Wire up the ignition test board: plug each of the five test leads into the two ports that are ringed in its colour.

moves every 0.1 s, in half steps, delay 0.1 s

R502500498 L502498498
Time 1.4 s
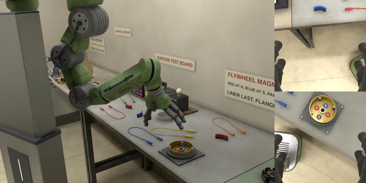C518 R521618512523593530589493455126t518426647i518574647m482574647r482426647e443589522 L360618695552582525541502409126t518574647i518426647m482426647r482574647e358591612

hold
L500498498
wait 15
R500500498 Lt500499500i500501500m500501500r500499500
R500500502500496498500t500506500i500494500m500494500r500506500 L503498497502504502500t500494500i500506500m500506500r500494500
R501498506500490498500t500512500i500489500m500489500r500511500 L509498496505508503500t500488500i500512500m500512500r500488500
R503498514499484494500t500511500i500489500m500489500r500511500 L518498496509514506500t500489500i500512500m500512500r500488500
R505496523496476491500t500509499i500490499m500490499r500510499 L524498497514522509500t500491500i500511500m500511500r500489500
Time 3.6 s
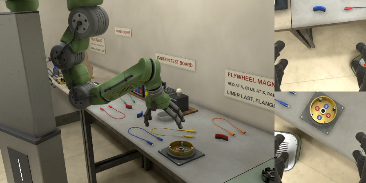C518 R521617512523593530590492457124t518430647i518570647m482570647r482430647e442589522 L361618695551582525540503408124t518570647i518430647m482430647r482570647e359591612

R507494535494464489500t500506500i500489500m500489500r500511500 L534500497519532512500t500494500i500511500m500511500r500489500
R509494543493456487500t500505500i500489500m500489500r500511500 L542500497523540513500t500495500i500511500m500511500r500489500
R511492551492446483500t500505500i500488500m500488500r500512500 L550500496528548517500t500495500i500511500m500511500r500489500
R512490557490438480500t500507500i500489498m500489498r500511498 L558498492533556520500t500493500i500511497m500511497r500489497
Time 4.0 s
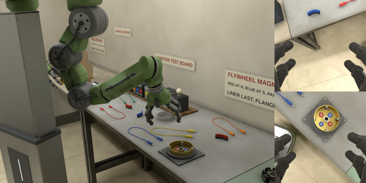C518 R522616519522592532596485477097t518442647i518555647m482555647r482445647e441589520 L367618694550583525521516404097t518558647i518445647m482445647r482555647e362592611

R512488567489428478500t500508500i500489493m500489493r500511493 L565500486538564523500t500492499i500511492m500511492r500489492
R512486575489420476500t500508500i500488487m500488487r500512487 L570500485542572526500t500491500i500512487m500512487r500488487
R513484581486414472500t500509497i500488486m500488486r500512486 L576500482545580529500t500491497i500512487m500512487r500488487
R512484585486408472500t500509494i500489491m500489491r500511491 L580500481545584529500t500491493i500511491m500511491r500489491
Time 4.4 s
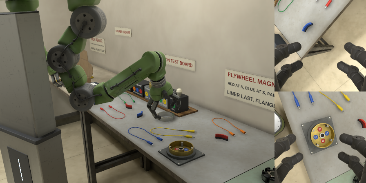C518 R525614535519592534589469534070t518452647i518538640m482538640r482462640e444589517 L381618692548584525468543416069t518548646i518462639m482462639r482538639e368594607

R513484589486406472500t500509490i500489496m500489496r500511496 L579502479545584529500t500491490i500511496m500511496r500489496
R513484591486406472500t500511487i500490499m500490499r500510499 L579502479545586529500t500489487i500509499m500509499r500491499
R511482592486406472500t500511490i500494499m500494499r500506499 L579500479543586530500t500489491i500505500m500505500r500495500
R509482590486406472500t500509495i500497500m500497500r500503500 L579500475543586530500t500492495i500503500m500503500r500497500
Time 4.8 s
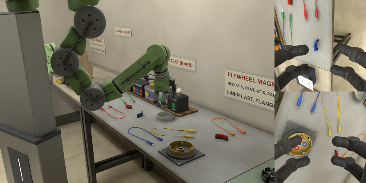C518 R528611554514593535539463584043t518465636i518524631m482524631r482476631e453588515 L398619688544586525419550470043t518534636i518476631m482476631r482524631e374596602

R506482589486404472500t500507498 L576502472541588530500t500494498
R502482587486404472500t500507499i500499500m500499500r500501500 L575502468541588530500t500495499
R493482583488406470500i500497498m500497498r500503498 L572500462541588528500t500494500
R486482579491406467500t500507497i500489495m500489495r500511495 L571500456539590529500t500495499i500504498m500504498r500496498
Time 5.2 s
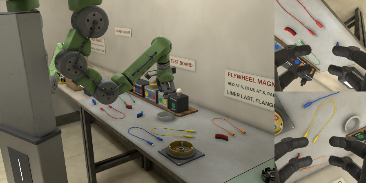C518 R529607574509594532467473590029t518476631i518522631m482522631r482478631e464584521 L415620683540588525413528540031t518525630i518479631m482479631r482521631e379597598

R478482570494406464500t500499500i500499500m500499500r500501500 L567502451537590529500t500498500i500501500m500501500r500499500
R473484565496406462500t500500501i500503502m500503502r500497502 L566502447537590529500
R468484560496406460500 L566502445537590529500i500498501m500498501r500502501
R465482558495406458500 L566500443537590529500
